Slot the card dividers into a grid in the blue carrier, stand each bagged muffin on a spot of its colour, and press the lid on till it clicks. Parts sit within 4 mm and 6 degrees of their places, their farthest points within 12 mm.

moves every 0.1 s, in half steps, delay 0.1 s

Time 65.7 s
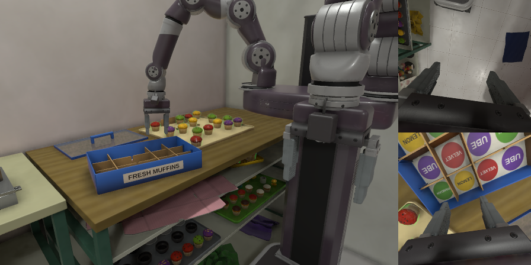C515 R456567479494600498403494476060e495450474 L545551335500600501572500430094e579441368

R498492637502536508500
R500492638502536508500
R500494638502538508500
R498492642502538508500
R499492640503536507500
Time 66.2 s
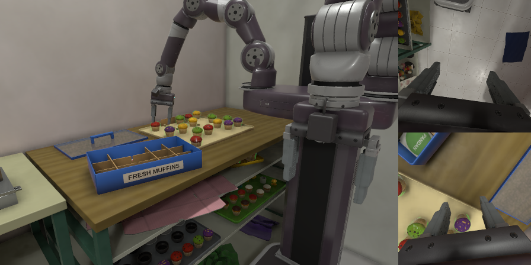C515 R455565515486599500401486509060e499451495 L545551335500600501572500430094e579442367

R500492643505536508500
R501492641505538508500
R501492641505538508500
R501492641505536508500
R502492639506536509500
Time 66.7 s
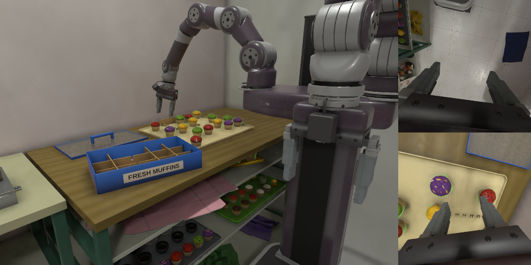C515 R455563551482598507410480540060e502458512 L545551335500600501572500430094e579442367

R502492630506534509500
R501494613506530506500
R502494597504526505500
R501494578505522503500
R501496557505516503500
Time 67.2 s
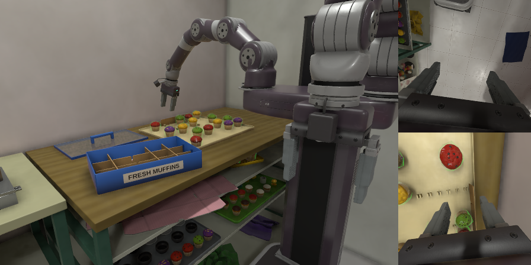C515 R455561581480597516425474561060e504469526 L545551335500600501572500430094e579442367

R500496538503510502500
R501498517
hold
hold
hold
hold
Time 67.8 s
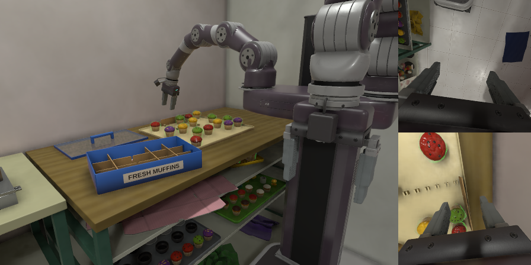C515 R455561588480596519429473565060e504474529 L545551335500600501572500430094e579442367

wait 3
R499514502500500500460
R494534506500500500460
R490552508500500500461
R488558512
R488556512
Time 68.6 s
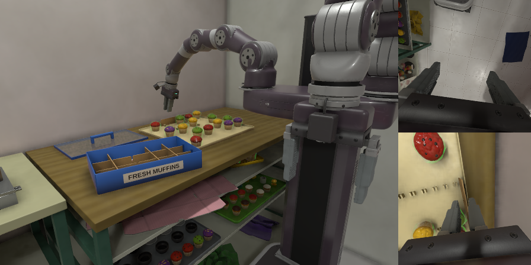C515 R453568589480596518429473565016e503481531 L545551335500600501572500430094e579442367

R492550509
R497540505
R500528500
R505520496
R509516494
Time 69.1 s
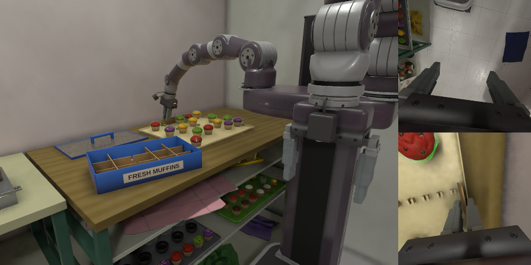C515 R451580591480596518429473565014e501494532 L545551335500600501572500430094e579442367

R509508494
hold
R503498499
hold
R503498499500500500486
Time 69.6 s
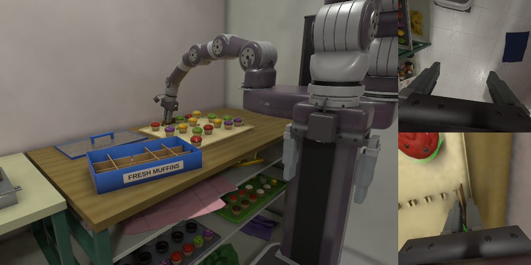C515 R452583590480596519429473565014e501494532 L545551335500600501572500430094e579442367

hold
hold
hold
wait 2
R506478494
R510456492
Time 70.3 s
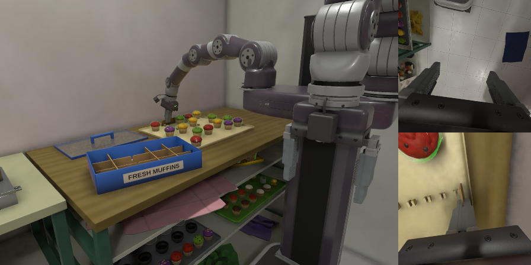C515 R452583590480596519429473565002e501494532 L545551335500600501572500430094e579442367

R514430488
R520420479500498500500
R515422456498494499500
R510432429497490498500
R501458398496482495500
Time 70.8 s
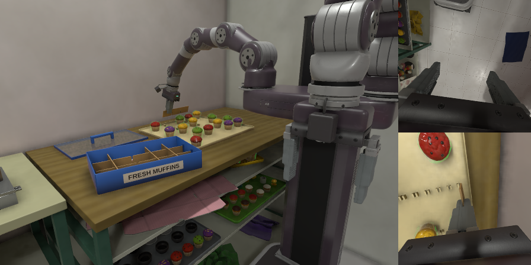C515 R455567585479596519428472564002e504475529 L545551335500600500572500430094e579442367

R495484373494478494500
R493496362495476492500
R492498359495474492500
R494498360494474494500
R494500360494474494500
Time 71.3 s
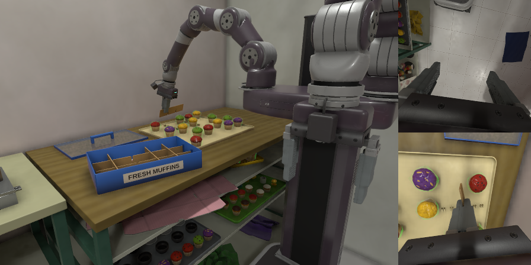C515 R454562553481597513416477550002e502458513 L545551335500600500572500430094e579442367

R494500360495476492500
R494498360495476492500
R494498360495474492500
R493498362497474493500
R493498362497474493500
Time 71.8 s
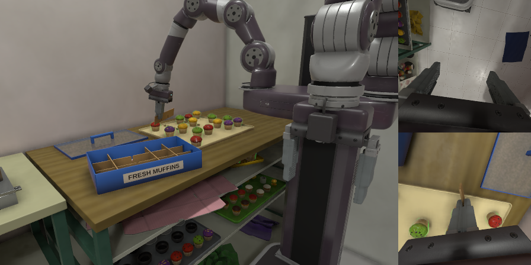C515 R451562517485599506406484531002e499451496 L545551335500600500572500430094e579442367

R494498360497474493500
R495500359495474492500
R496498361497476493500
R495498363497476493500
R495498363497476493500
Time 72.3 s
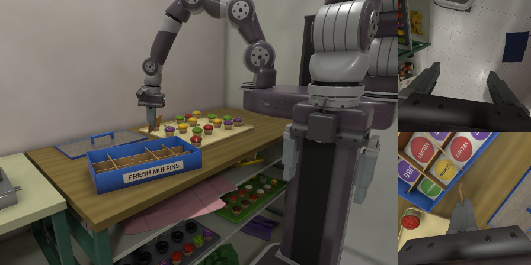C515 R449562481490599503401490509002e495449476 L545551335500600500572500430094e579442368

R493498362497474493500
R493498365499474495500
R495500370499476495500
R494500379499478495500
R496504399499482495500
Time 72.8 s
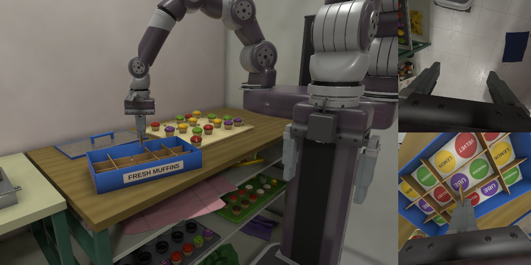C515 R447562446496600501401496487002e493453457 L545551335500600500572500430094e579441368

R497508416498486496500
R500512439499490497500
R500512458498492499500
R502508478
R500502493500498500500
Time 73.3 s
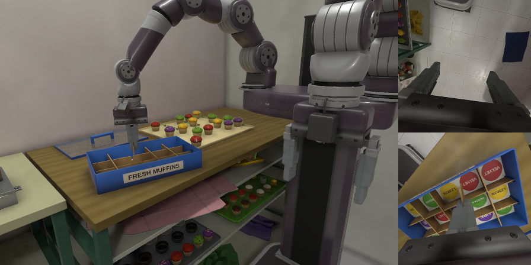C515 R446565427499600501403500475002e491459446 L545551335500600501572500430094e579441368

hold
hold
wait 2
R502496501
hold
hold
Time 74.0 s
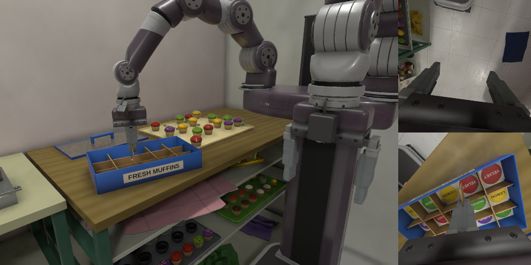C515 R446565426500600501403500474002e491459445 L545551335500600501572500430094e579441368

hold
R503504502
R503510502
R503514502500498500500
R503514502500494500500
R511512505500484500500
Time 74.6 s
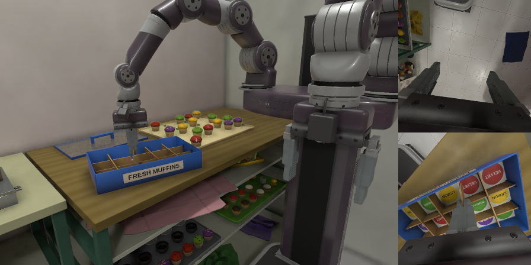C515 R446568426500600501404500473002e490461445 L545551335500600501572500430094e579441368

R517510506499472502500
R519506507499468502500
R516504508500470500500
R510502506501482498500
hold
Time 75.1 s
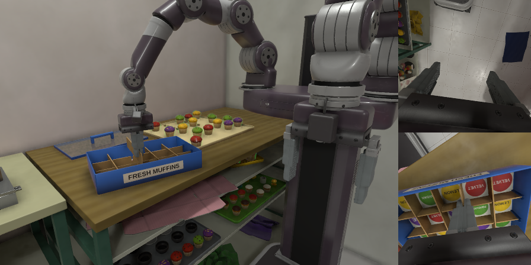C515 R449570427499600500413500451002e491460445 L545551335500600501572500430094e579441368

hold
hold
R504508500
R504518500
R502522501
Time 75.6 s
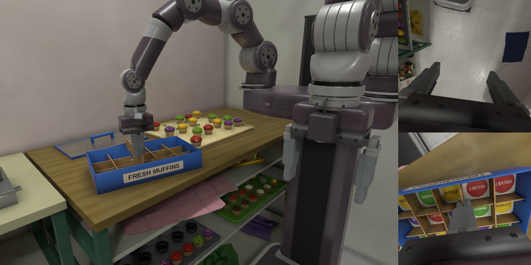C515 R450572427500600501413500451002e491461445 L545551335500600501572500430094e579441368

R500520500
R502524501
R502530501499498502500
R503534502
R503530502
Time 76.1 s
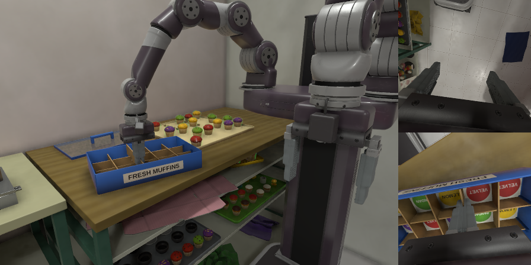C515 R449579427499600501413499450002e489466444 L545551335500600501572500430094e579441368

R503526502
R502520501
R502512501
hold
hold
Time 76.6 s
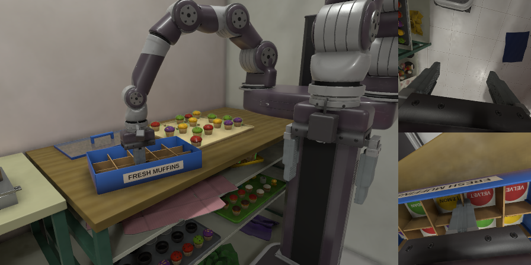C515 R449583427499600500413499450002e487470443 L545551335500600501572500430094e579441368

hold
R500498500
hold
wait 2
R502498501500500500540
R502498501500500500540
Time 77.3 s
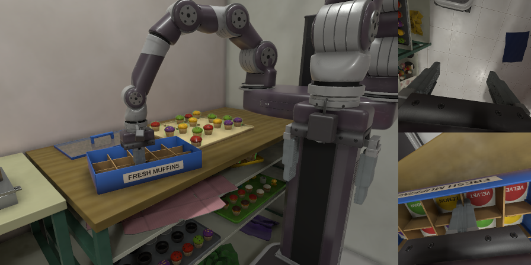C515 R449583427499600500413500450002e487470443 L545551335500600501572500430094e579441368

R502498501500500500540
R502498501499500502523
hold
R504498500500500500500
hold
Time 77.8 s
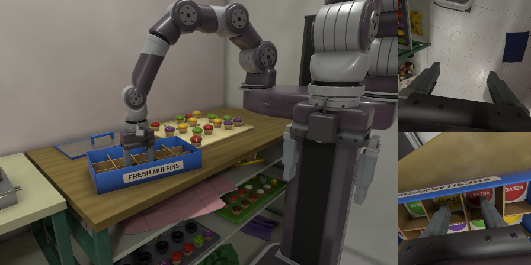C515 R449583427499600500413499450060e487470444 L545551335500600501572500430094e579441368

R502484501
R502464501
R504440505
R505424510
R513436548
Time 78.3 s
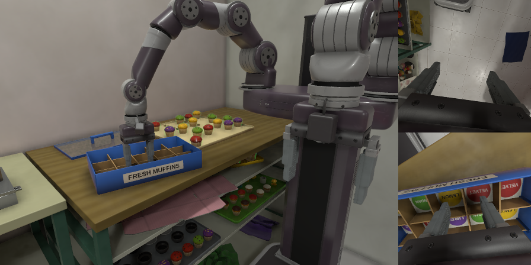C515 R449576428499600500413499450060e489464445 L545551335500600501572500430094e579441368

R523468593
R533492626
R536498637
R537498640
R537498640
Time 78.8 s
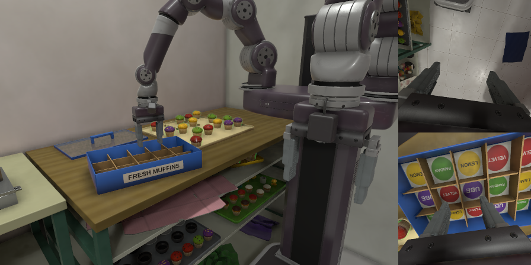C515 R455568451499600500413499450060e493453459 L545551335500600501572500430094e579441368

R537498640
R538498638
R538498641
R538498641
R538500641
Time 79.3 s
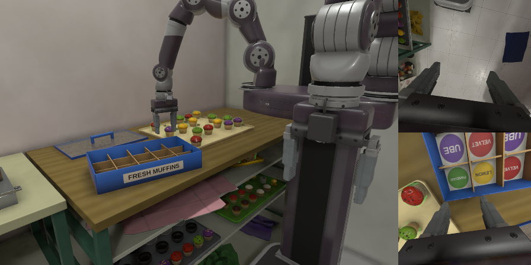C515 R464568487499600499413499450060e497450482 L545551335500600501572500430094e579442367

R538500638
R539500639
R538498638
R538498641
R537498640501500498500
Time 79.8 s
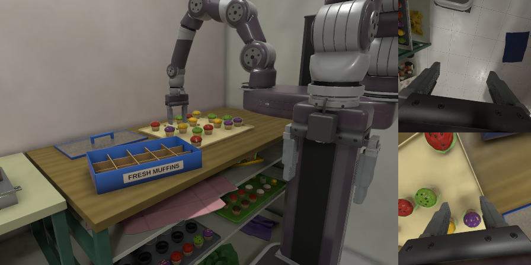C515 R474568524499600499413499450060e504452504 L545551335500600501572500430094e579442367

R537498640
R538500638
R538500633
R535500627
R532500613
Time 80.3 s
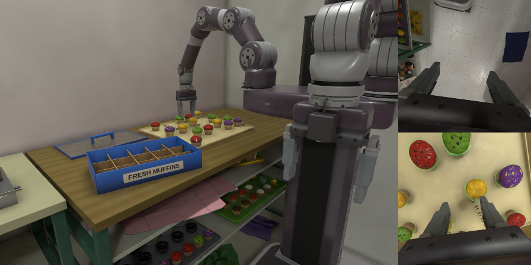C515 R483568559500600499413499450060e511460523 L545551335500600501572500430094e579442367

R527500594
R522498572
R514498553
R509498531
hold
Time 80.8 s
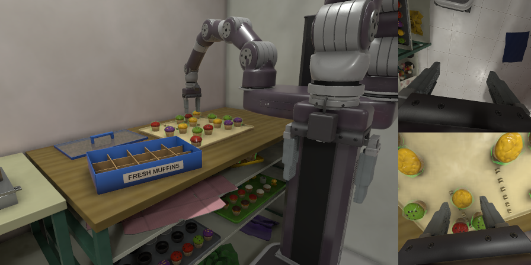C515 R489568582500600499413500450060e516469534 L545551336500600501572500430094e579442367

hold
hold
hold
R502514501
R502528501
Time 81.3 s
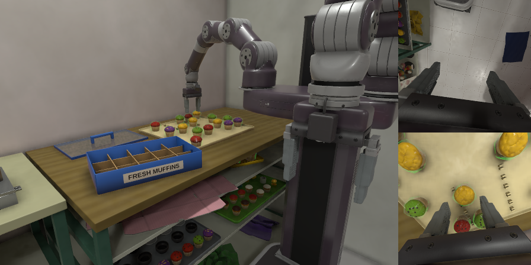C515 R489568583500600500413500450060e516470534 L545551335500600501572500430094e579442367

R503540499
R503544499
R503542499
R503530499
R501514498
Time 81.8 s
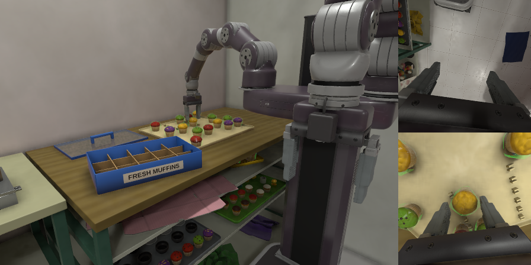C515 R490579584500600500413500450060e515478537 L545551336500600501572500430094e579442367

R501504498
hold
hold
R503498499500502500497
hold
R501498498500500500497
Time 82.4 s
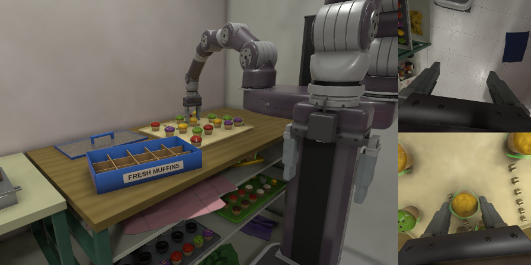C515 R490580584500600500413500450057e515479537 L545551335500600501572500430094e579442367

hold
R501498498502500501497
hold
R503498499500500500497
hold
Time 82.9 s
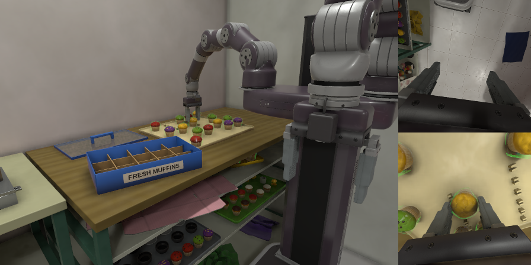C515 R490580583500600501413500451052e515479537 L545551335500600501572500430094e579442367

hold
hold
R502476501
R502452501
R501430498
R501418491
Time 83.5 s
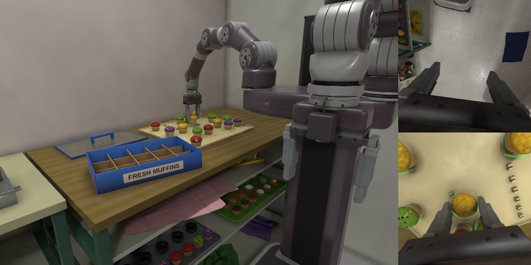C515 R490576584500600500413500451052e515476536 L545551336500600500572500430094e579442367

R489428460500498500500
R479448424500494500500
R470472392498492499500
R466488376498492499500
R462496367497492501500
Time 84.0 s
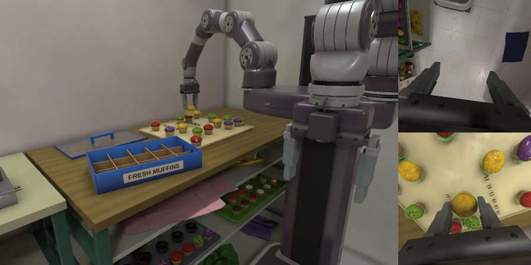C515 R486561570500600501415500448052e514459526 L545551335500600500572500430094e579442367

R464498368497492501500
R464498368498490499500
R465498366498490499500
R463498365497492501500
R464498368499492502500
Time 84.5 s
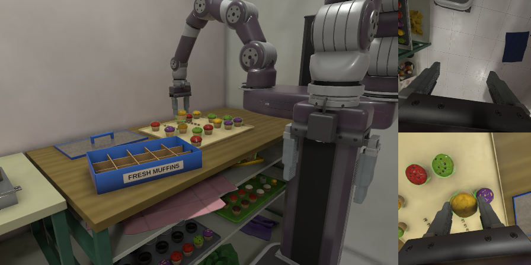C515 R475561535501600501419501441052e508449507 L545551335500600500572500430094e579442367

R464498368499490502500
R465498369497490501500
R464498368497492501500
R464498368497492501500
R466498376497492501500
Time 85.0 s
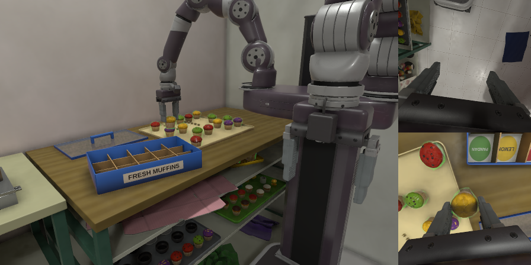C515 R465561501500600501424501435052e501446488 L545551335500600500572500430094e579442367

R469500385497492501500
R475504403497492501500
R481510420
R484514441499496502500
R491514462
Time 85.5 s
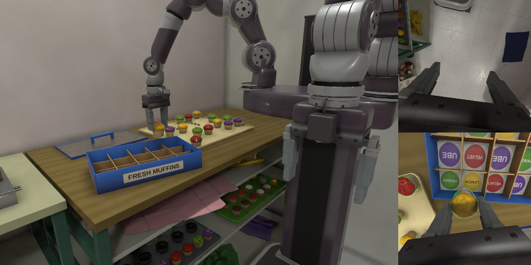C515 R457562473500600501428501430052e496448472 L545551335500600500572500430094e579441368

R496508479
hold
hold
hold
R503512499
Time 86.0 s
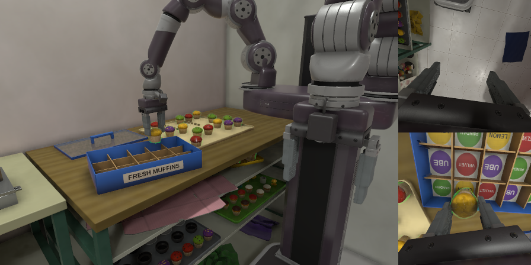C515 R456564468500600500429500430052e495450469 L545551335500600501572500430094e579441368

R503528499
R503540499
R502542501
R503538502
R504532500
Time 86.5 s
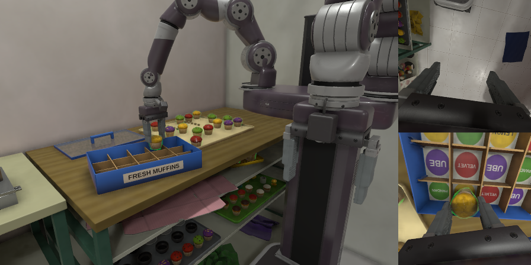C515 R455572468500600500429500430052e491456469 L545551335500600501572500430094e579441368

R503522499
R503516499
R502508501
hold
hold
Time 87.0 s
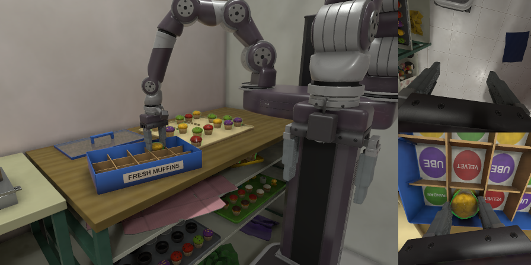C515 R456579468500600500429500430052e488460469 L545551335500600501572500430094e579441368

R502498501500500500504
hold
hold
hold
hold
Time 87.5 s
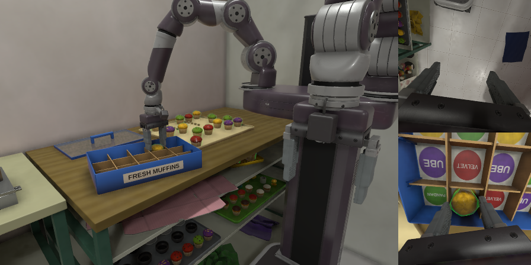C515 R456579468500600500429500430056e488460469 L545551335500600501572500430094e579441368

hold
R503478499
R503454502
R505436515
R508434533500504500500
R515454572502508501500
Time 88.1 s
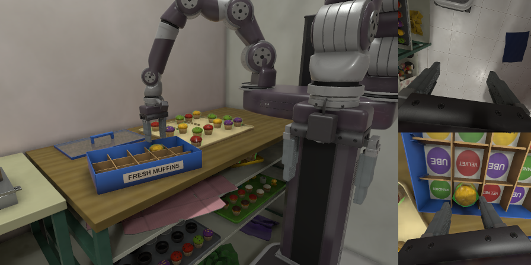C515 R456569470499600500429500430056e492454470 L545551335500600501572500430094e579441368

R520478609503512502500
R522494628505514503500
R527500636505514503500
R528502639507514504500
R528502639507514504500
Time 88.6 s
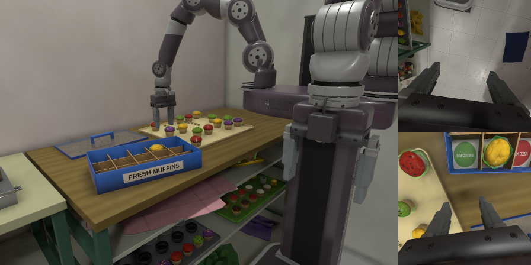C515 R461565500497600502422499438056e498449485 L545551335500600501572500430094e579442368

R528502639507516504500
R527502636508516502500
R526502638508514502500
R528502639506514501500
R528502639508514502500
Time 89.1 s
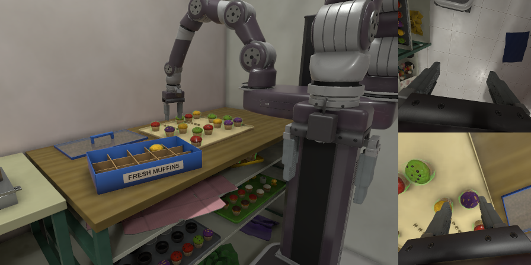C515 R468566536495600507414499449056e503452505 L545551335500600501572500430094e579442367

R528502639508516502500
R528502639508516502500
R528502639508514502500
R528502639508514502500
R529502637508514502500
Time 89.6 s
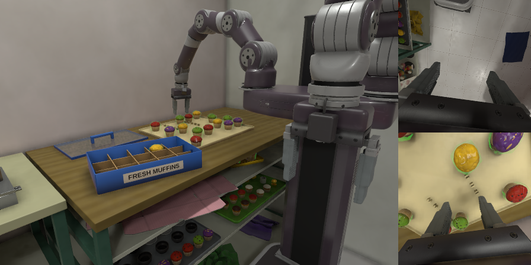C515 R475566572494599513408500461056e509462523 L545551335500600501572500430094e579442367

R527502632508514502500
R524502622508514502500
R520502601506512501500
R516502585506508501500
R514502562506506501500
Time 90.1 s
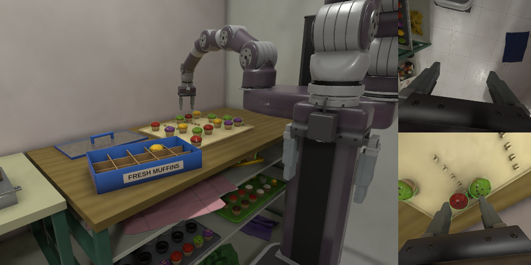C515 R481567603495598517404500472056e513479537 L545551336500600501572500430094e579442367

R511500544504506500500
R506500525
hold
hold
hold
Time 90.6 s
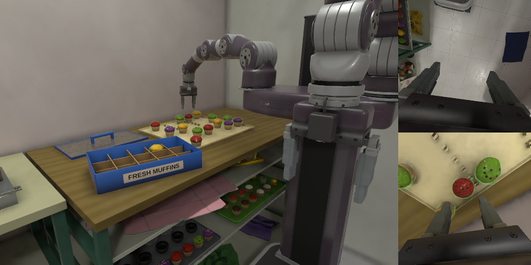C515 R482567611495598520403500475056e515489541 L545551336500600500572500430094e579442367

hold
hold
R501512498500500500503
R501526498
R503540499
R502544501
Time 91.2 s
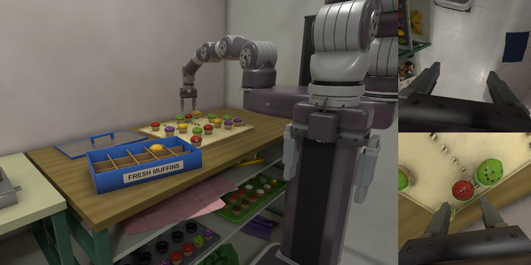C515 R482571611495598520403500475059e515491542 L545551335500600501572500430094e579442367

R503540499
R501530498
R501516498502500501500
hold
hold
